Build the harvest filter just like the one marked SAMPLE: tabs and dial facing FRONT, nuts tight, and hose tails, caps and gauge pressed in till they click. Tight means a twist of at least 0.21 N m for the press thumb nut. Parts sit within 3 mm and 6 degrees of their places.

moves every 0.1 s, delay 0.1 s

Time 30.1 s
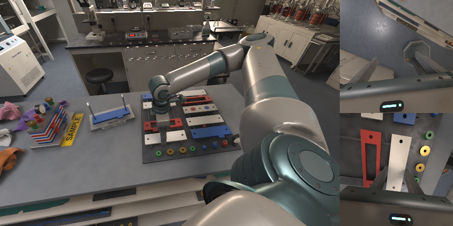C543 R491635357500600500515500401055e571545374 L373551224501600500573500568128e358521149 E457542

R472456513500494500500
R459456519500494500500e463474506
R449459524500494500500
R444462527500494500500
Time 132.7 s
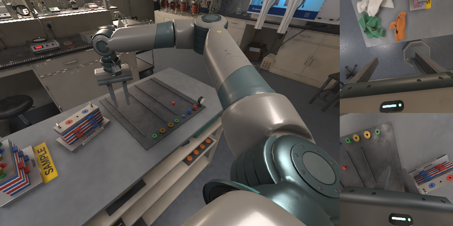C543 R449609378500600501412500452040e536536377 L373552224501600500573499568128e358521148 E457542

R545520475499451500500
R544520476499451500500
R543520477500450499500
R540521478500450499500
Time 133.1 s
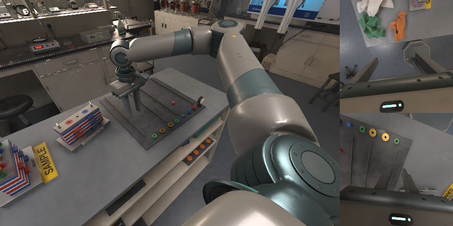C543 R463616370500600500450500413040e549540377 L373552224501600500573499568128e358521149 E457542

R537521479500450500500e531513498
R533521481499450500500e527510497
R530520483499450500500
R525520486500451499500
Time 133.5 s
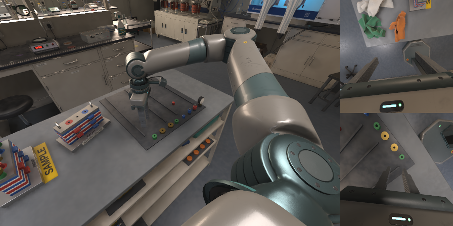C543 R474623364500600500504500400040e559543377 L373552224501600500573499568128e358522149 E457542

R520519489500453500500
R514517492500459500500
R509514495500465500500
R505509497500474500500
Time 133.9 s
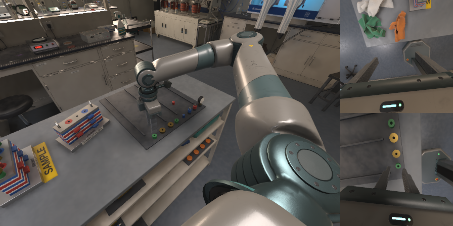C543 R480629361500600500552500415040e563547376 L373551224501600500573499568128e358521149 E457542

R503506498500483500500
R502503499500491500500
R501501499500496500500
hold
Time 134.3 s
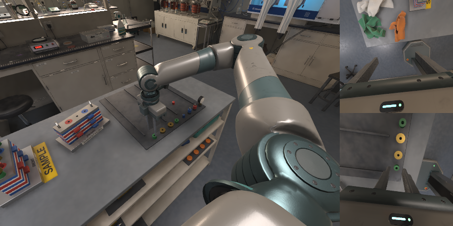C543 R481631360500600500568500427040e563548376 L373552224501600500573499568128e358521149 E457542

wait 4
R500500500
hold
hold
hold
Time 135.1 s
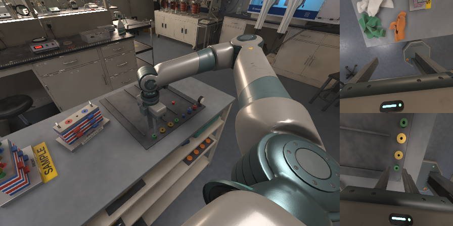C543 R481631360500600500568500427040e563548376 L373552224501600500573499568128e358521149 E457542

R501505499
R501511498
R501518498e494505501
R501521499
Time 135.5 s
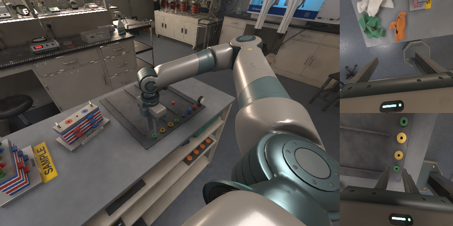C543 R481634360500600500568500427040e563549376 L373551224501600500573499568128e358521149 E457542

R501521499
R501518499
R502512499
hold
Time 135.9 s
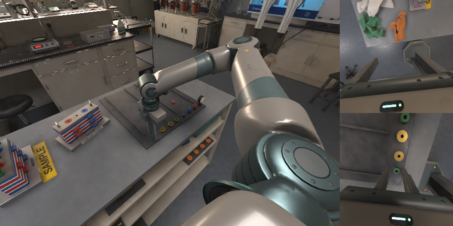C543 R481639360500600500568500427040e562550376 L373551224501600500573499568128e358521149 E457542

hold
R500500499500500500470
hold
hold
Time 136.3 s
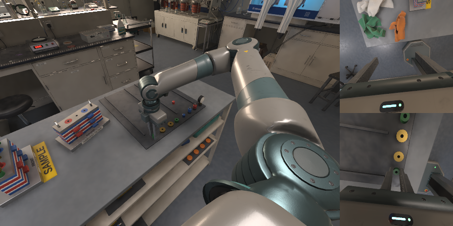C543 R481640360500600500568500427021e561550377 L373551224501600500573499568128e358521149 E457542

R501499500
hold
hold
hold
R501491499
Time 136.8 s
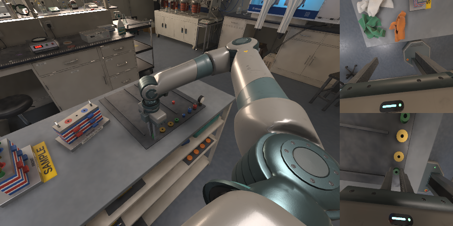C543 R481640360500600500568500427021e561550377 L373551224501600500573499568128e358521149 E457542

R499481499
R490468498
R479459497
R462457496
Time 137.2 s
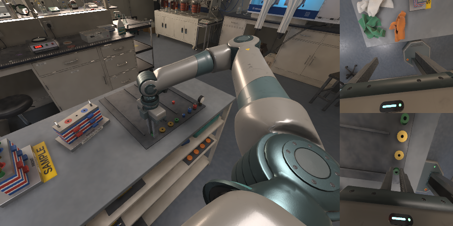C543 R479632360500600500568500427021e560547377 L373551224501600500573500568128e358521149 E457542

R448459495e448476505
R438464493e435477503
R433467492e431478500
R431471491e431483497
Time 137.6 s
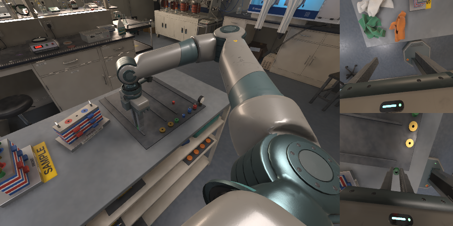C543 R461620358501600500568499427021e542540378 L373551224501600500573500568128e358521149 E457542

R430473491e430484493
R430476492
R430478492
R429479492
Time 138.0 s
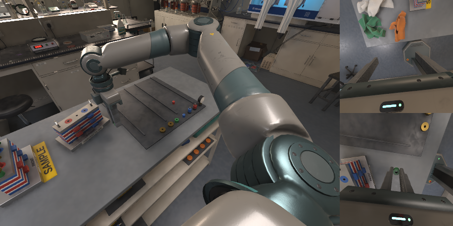C543 R438612356501600500568499427021e520535375 L373551224501600500573500568128e359521149 E457542

R428481492
R428481492e431494475
R428483492e432495471
R428484492e433497467
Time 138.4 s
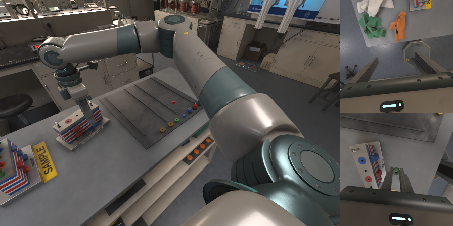C543 R415606354501600499568499427021e498533368 L373551224501600500573500568128e359521149 E457542

R428486492e432500462
R429488492
R432491493
R444495494
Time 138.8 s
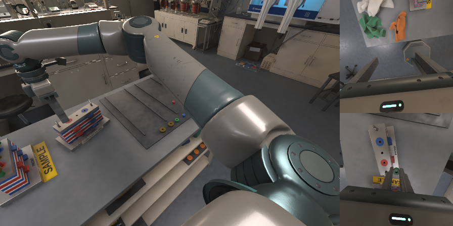C543 R392602351501600499568498427021e476533356 L373551224501600500573500568128e359520149 E457542

R460499496
R478501498
hold
hold
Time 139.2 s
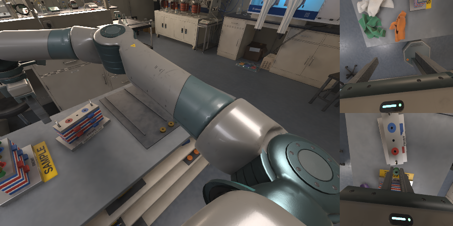C543 R381602350501600500568499427021e467535348 L373551224501600500573499568128e359520149 E457542

hold
hold
hold
hold
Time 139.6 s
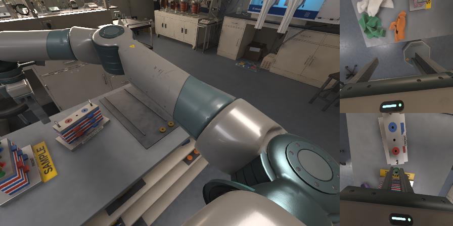C543 R381602350500600500568500427021e466535347 L373551224501600500573499568128e359520149 E457542

hold
R503499501
hold
hold
hold
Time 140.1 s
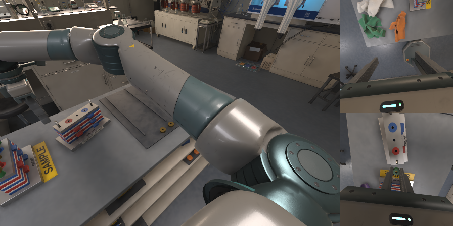C543 R381602350500600500568500427021e466535348 L373551224501600500573499568128e359520149 E457542

hold
R505500503
R509502506
R513503509
R513504509
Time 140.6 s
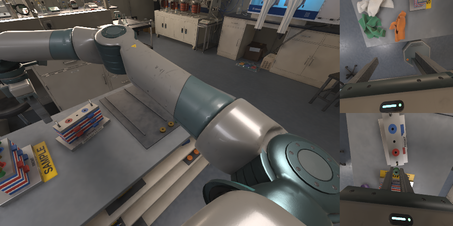C543 R383603352500600500568500427021e468536349 L373551224501600500573499568128e359520149 E457542

R510504507
R506505504
R503506501
R502507500
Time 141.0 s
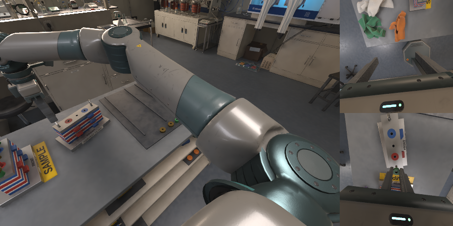C543 R385605354500600500568500427021e470537351 L373551224501600500573499568128e359520149 E457542

R502507500e498501498
R502509500e499504499
R502515500e498506499
R502521500e497514500
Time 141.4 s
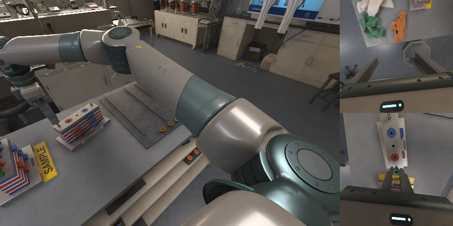C543 R385608354500600500568500427021e470538352 L373551224501600500573499568128e359520149 E457542

R502522500
R501519500
hold
hold
